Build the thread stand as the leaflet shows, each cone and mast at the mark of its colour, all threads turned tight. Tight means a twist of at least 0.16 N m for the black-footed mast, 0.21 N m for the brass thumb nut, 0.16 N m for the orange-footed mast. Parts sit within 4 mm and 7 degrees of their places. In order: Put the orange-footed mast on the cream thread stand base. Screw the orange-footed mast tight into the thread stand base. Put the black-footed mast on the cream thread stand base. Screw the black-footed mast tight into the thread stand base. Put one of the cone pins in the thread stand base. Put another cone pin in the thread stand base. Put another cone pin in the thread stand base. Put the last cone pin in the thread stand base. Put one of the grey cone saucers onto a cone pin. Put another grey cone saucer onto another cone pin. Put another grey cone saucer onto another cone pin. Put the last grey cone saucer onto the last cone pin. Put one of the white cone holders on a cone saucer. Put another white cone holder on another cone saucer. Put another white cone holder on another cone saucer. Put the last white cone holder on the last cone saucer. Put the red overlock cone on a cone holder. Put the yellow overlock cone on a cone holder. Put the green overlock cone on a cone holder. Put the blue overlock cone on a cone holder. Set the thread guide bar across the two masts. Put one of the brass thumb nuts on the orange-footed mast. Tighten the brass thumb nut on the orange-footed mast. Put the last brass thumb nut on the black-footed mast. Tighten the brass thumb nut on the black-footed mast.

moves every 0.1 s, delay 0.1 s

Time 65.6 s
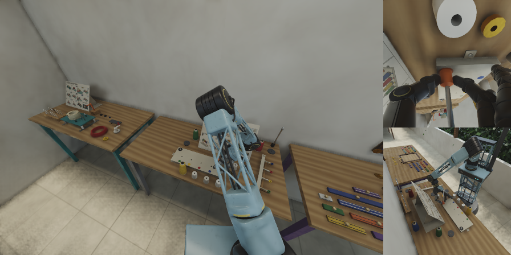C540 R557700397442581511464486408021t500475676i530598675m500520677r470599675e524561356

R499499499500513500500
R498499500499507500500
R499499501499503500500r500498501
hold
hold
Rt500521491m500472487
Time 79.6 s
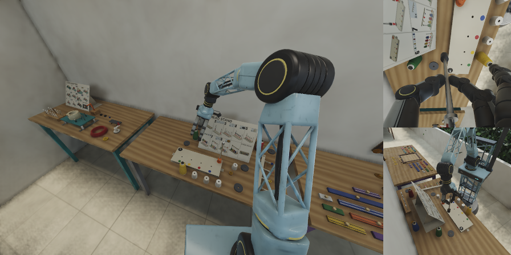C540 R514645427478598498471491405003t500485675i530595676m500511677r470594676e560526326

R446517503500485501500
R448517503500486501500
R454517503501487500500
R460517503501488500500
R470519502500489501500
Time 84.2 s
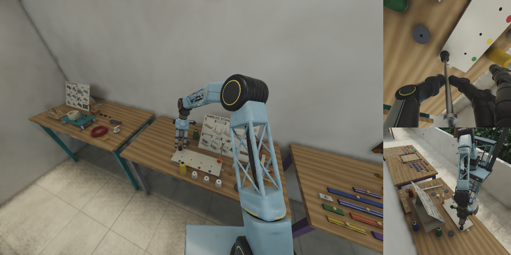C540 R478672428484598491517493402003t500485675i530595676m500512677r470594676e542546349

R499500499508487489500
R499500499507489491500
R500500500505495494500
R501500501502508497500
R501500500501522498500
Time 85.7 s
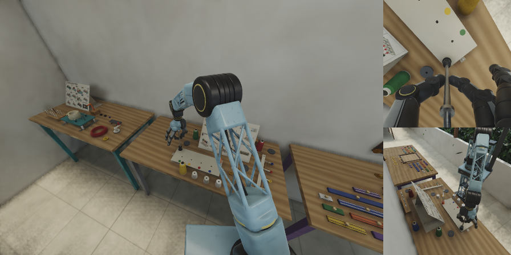C540 R478672428499600500403499474003t500485675i530595676m500512677r470594676e518542337

R500500499500547499500e478502491
R500500499500547500500
R500500499499547500500
R500500499499547500500
R500500499499547499500
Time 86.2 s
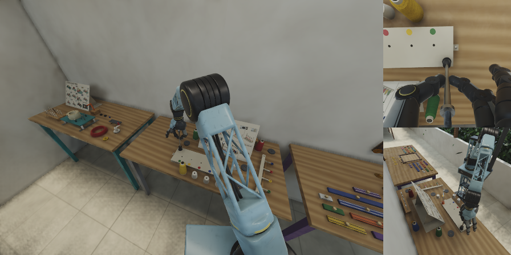C540 R478672428499600500414499551003t500485675i530595676m500512677r470594676e510542333

R500500499499547500500e479505493
R500500499499547500500
R500500499500547500500
R499500500500547500500
R499500500499547500500
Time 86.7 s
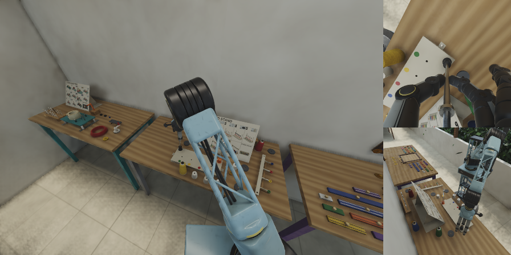C540 R479672428500600500486500599003t500485675i530595676m500512677r470594676e500544329

R499500500499547500500
R499500500500547500500e480509493
R499500500500547500500
R499500500500547500500
R499500500500547501500
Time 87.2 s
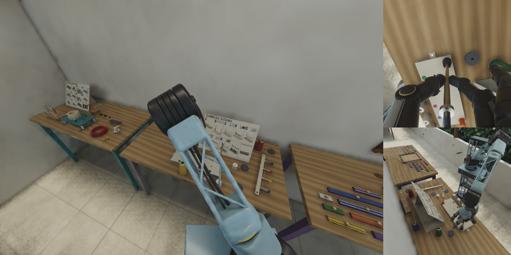C540 R478672428500600500568500573003t500485675i530595676m500512677r470594676e490548326

R499500500500546501500e481511495
R500500501500546500500
R499500501500545500500
R500500500500545500500
R500500501500545500500
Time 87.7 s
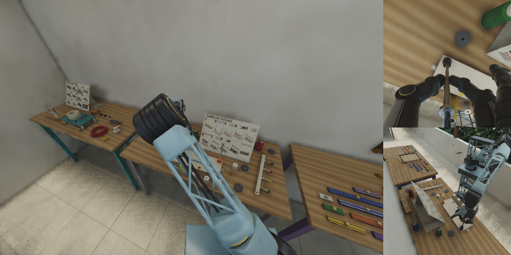C540 R478672428500600500600500494003t500485675i530595676m500512677r470594676e480554323

R500500501500545500500e483514495
R500500501500545500500
R500500501500545500500
R501500501500545500500
R501500500500543500500e485514496
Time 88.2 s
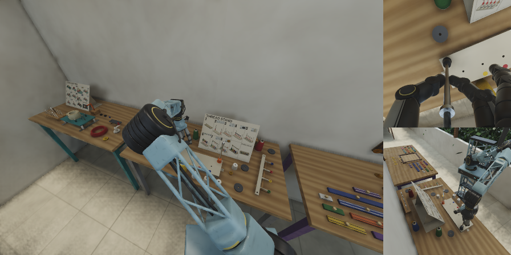C540 R478672428500600499561499421003t500485675i530595676m500512677r470594676e472561320

R500500501500537500500
R500501500500528500500t500518491m500474487
R501501500501515500500t500505498m500492497
Rt500499500m500500501
R501501500500500499500m500501500
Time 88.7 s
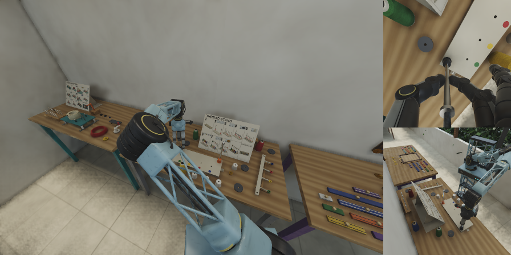C540 R478672428499600500506500400004t500485675i530595676m500512677r470594676e466566319

Rt500499500
Rm500500499
Rt500497500i500502499m500503500r500502499
Rt500494500i500512494m500506500r500513494
Rt500493500i500517491m500506500r500517491
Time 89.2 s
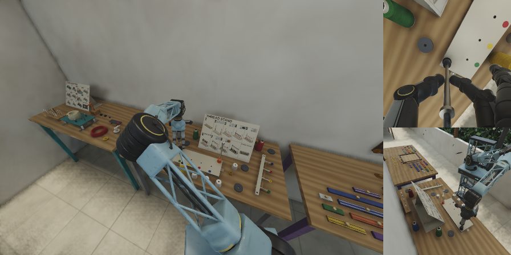C540 R478672428500600500506500400011t500482675i530596676m500516678r470595676e466567319

R500499500t500496500i500520488r500520488
R500499500500496500500i500515489r500517488
R500500500500480500500i500511491r500512491
R500500500500464500500t500500501i500508493r500508494e510490503
R500499500500457501500i500506495r500505496
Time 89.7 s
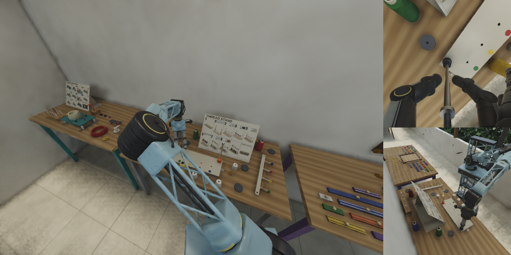C540 R478672428500600500526500404021t500477675i530620661m500521678r470621660e467565319

R500499500501456501500
R501499500501456500500m500500501e513487503
R500499500500456500500r500502498
R500500500500455500500
R501499500500455500500
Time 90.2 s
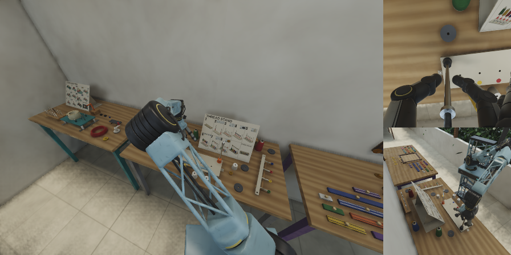C540 R478672428500600500589500455021t500477676i530624657m500521678r470622659e475558321

R501499499500455500500e515488504
R499499500501454501500
R500500500500454501500
R501499500500455500500
R501500500500455500500e515492504
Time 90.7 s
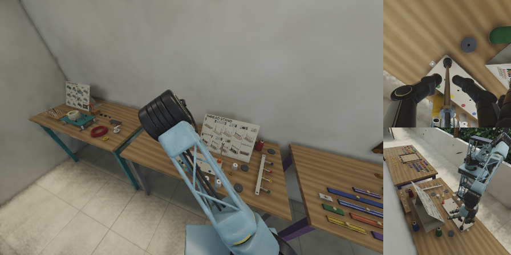C540 R478672428500600500592500539021t500477676i530624657m500521678r470622659e484552324

R500499499500455500500
R500499499500455500500
R501500500500455501500
R501500500500454501500
R501500500500453500500
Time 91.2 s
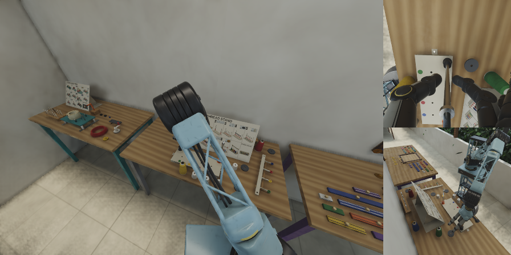C540 R478672428500600499530501595021t500477676i530624657m500521678r470622659e494547328

R500499500501453500500e516494505
R500499500500453501500
R500500500500453501500
R501500501500453500500
R500499500500453500500e515496506
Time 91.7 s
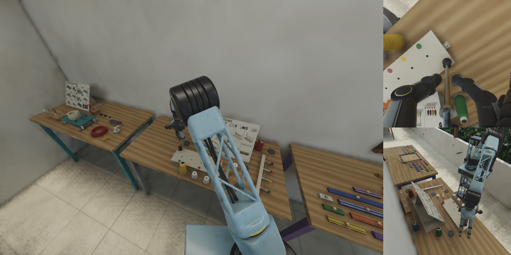C540 R478672428500600500437500578021t500477676i530624657m500521678r470622659e505543332

R500499499500453500500
R500500499500452500500
R501500500500452500500
R501500500500453500500
R501500500500453501500
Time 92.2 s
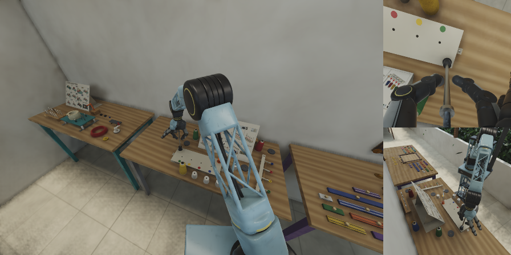C540 R478672428500600500400500507021t500477676i530624657m500521678r470622659e513542335

R500500500500453501500e516500507
R500499501500453500500
R499500500500453500500
R501500500500453500500
R501500500500453500500
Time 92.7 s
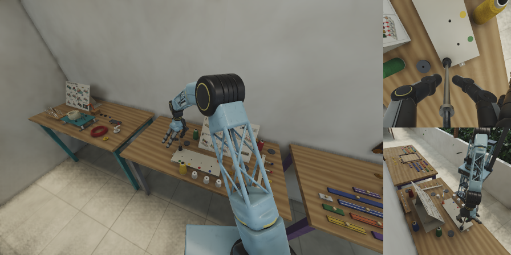C540 R478672428500600500432500426021t500477676i530624657m500521678r470622659e522542339

R500500500500452500500
R500500500500455501500
R501500500500471501500
R500499499500489500500
hold
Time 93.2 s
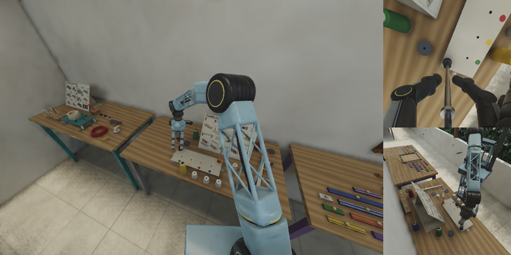C540 R478672428500600500497500400021t500477676i530624657m500521678r470622659e531543344

hold
R501500501
hold
R500500500500491500500e500500500
R500500499500473500500
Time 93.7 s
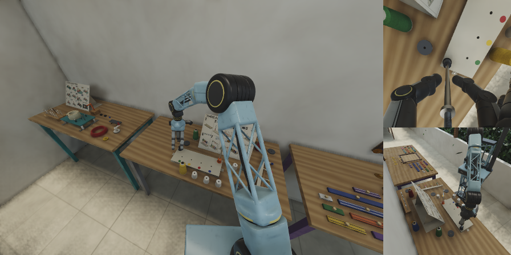C540 R478672428500600500503500400021t500477676i530624657m500521678r470622659e531543344

R500500500500466500500
R501500501500479500500
hold
hold
hold
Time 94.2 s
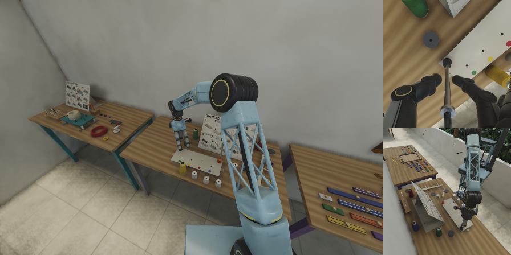C540 R478672428500600500534500406021t500477676i530624657m500521678r470622659e535544345

hold
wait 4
R500498500t500503500m500497500r500502498
Rt500506500m500494500
hold
Rt500506500m500494500r500503497
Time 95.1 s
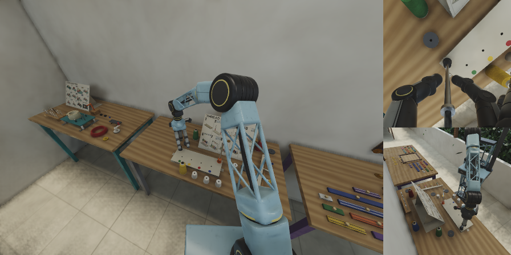C540 R478672428500600500534500406016t500479676i530624657m500518679r470622660e535544345

Rt500506500m500494500
Rt500506500m500499500
Rt500502499m500497498
Rt500510495i500497503m500482492r500501499
Rt500519490i500493506m500467483r500498502
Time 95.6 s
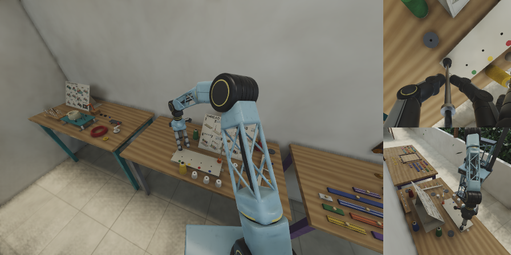C540 R478672428500600500534500406007t500485676i530624657m500515679r470621660e535544345

Rt500526486m500459475r500494504
R500499500500501501500i500492506m500460476r500493506
R500499500500511501500i500492506r500492506
R500499500500523500500i500492506r500492505
R500499500500535500500i500492505r500493505
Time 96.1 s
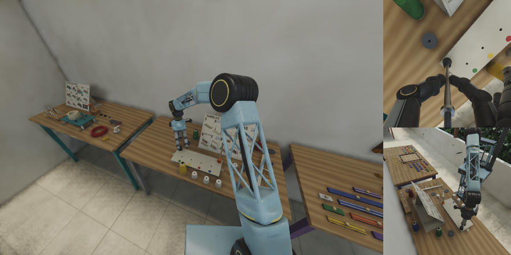C540 R478672428500600500523500403003t500486675i530613666m500512678r470612667e534544345

R500499500500543500500i500492505r500494504
R500499500500546500500i500492505r500494503e480496490
R500499500500547499500i500492505r500498501
R500499500500547499500i500494503r500498501
R500499500500547500500i500497501r500496502
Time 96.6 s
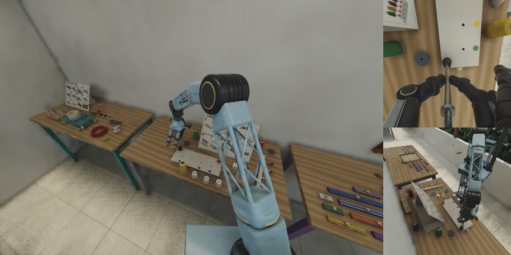C540 R478672428500600499444499417003t500486675i530601674m500512678r470604672e526542341

R500499500500547500500i500498500r500496502
R500499500500547499500i500497501
R500499500500547499500i500496502r500497501
R500499500500547500500e480500491
R500499500500547500500
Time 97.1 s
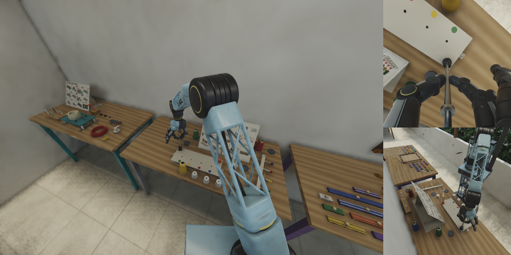C540 R478672428500600499400500492003t500486675i530596676m500512678r470599675e517542337

R500499500500547499500r500497501
R500499501500547499500
R500499501500547500500
R500499500500547500500
R500499500500547499500e479504492
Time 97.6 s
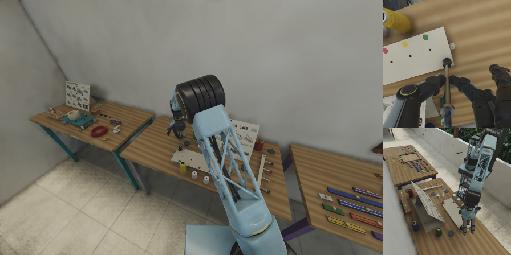C540 R478672428499600500431500572003t500486675i530595676m500512678r470595676e508543333

R500499501500547499500
R500499501500547500500
R500499500500547500500
R500499500500547500500e480508492
R500499500499547500500
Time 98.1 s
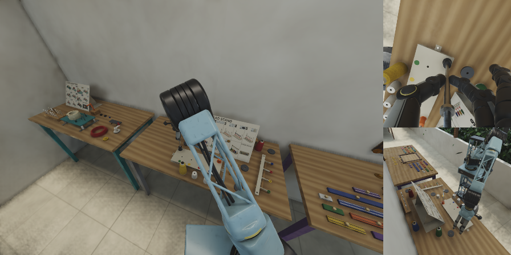C540 R478672428500600500513500599003t500486675i530595676m500512678r470595676e498545329

R500499500499547500500
R501499500500547500500
R501499500500547499500
R500499500499547500500e480511494
R500499500499546500500
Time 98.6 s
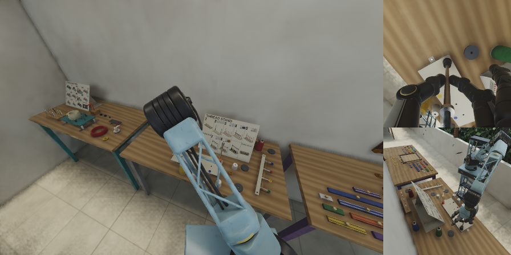C540 R478672428500600500585500552003t500486675i530595676m500512678r470595676e488549325

R500499500500545500500
R500499500500545500500
R501499500500545500500
R500499500499545500500e482513495
R500499500499545500500
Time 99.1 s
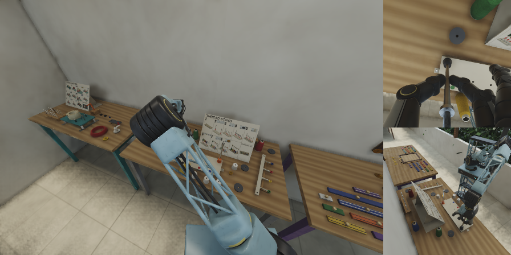C540 R478672428500600500595500469003t500486675i530595676m500512678r470595676e479555322

R500499500500545500500
R500499500500545500500
R500499500500545500500e484515495
R500499500500543500500
R500499500500537500500
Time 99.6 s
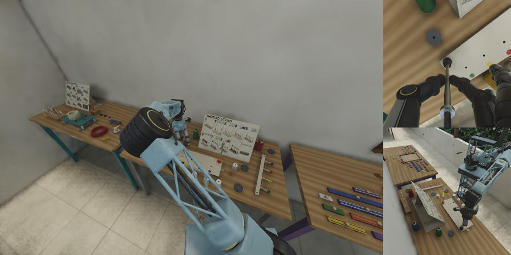C540 R478672428500600500539500408003t500486675i530595676m500512678r470595676e470563320

R500499500500528500500t500518491m500471485
R500499500500514500500t500505498m500491497
R500499500500504500500t500499500m500500501
Rm500501500
hold
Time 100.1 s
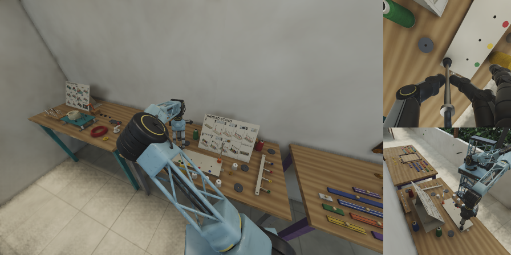C540 R478672428500600500506500400007t500484676i530595676m500515679r470595676e466566319

Rt500500499m500500499
Rt500497500m500502499
Rt500492500i500511494m500506499r500511494
Ri500517491m500506499r500517491
Rt500496500i500520488m500504500r500517490
Ri500516489r500515490
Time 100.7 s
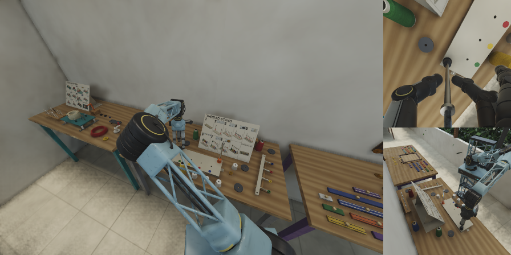C540 R478672428500600500507500400019t500478676i530608670m500520678r470608670e466566319

Ri500512491r500513490
R500500500500496500500i500509493r500510492
R500500500500480500500i500505495r500506495
R500500500500464500500i500502498r500503497e509491502
R501499499500457500500i500503498
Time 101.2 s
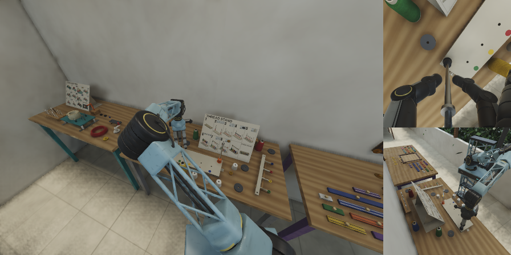C540 R478672428500600500527500404021t500477676i530622660m500521678r470623658e468565319

R500499500500456500500i500505496r500501499
R501499500500456500500i500503497
R500499500500456501500e514487503
R500499500501455501500
R500499500501455500500
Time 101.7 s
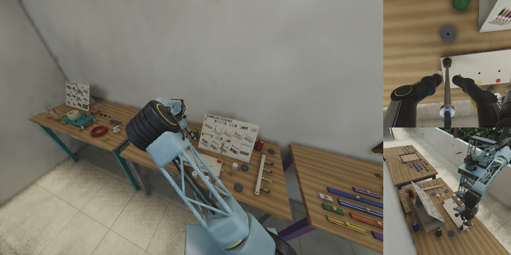C540 R478672428500600500593500463021t500477676i530625657m500521678r470624657e477557322

R501500500500455500500
R500500500500455500500
R500500500500455500500e515490505
R500499499500454501500
R500499499500454501500
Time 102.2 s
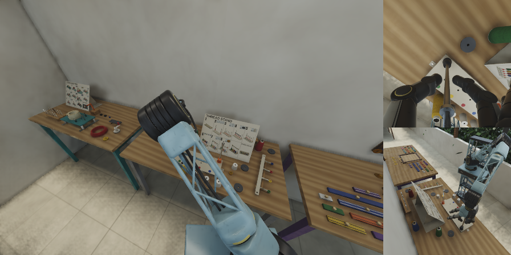C540 R478672428500600500588500547021t500477676i530625657m500521678r470624657e486551325

R501499500500455500500
R500499500501455500500e515493505
R500500500501455501500
R501499499500454500500
R501499500500454500500
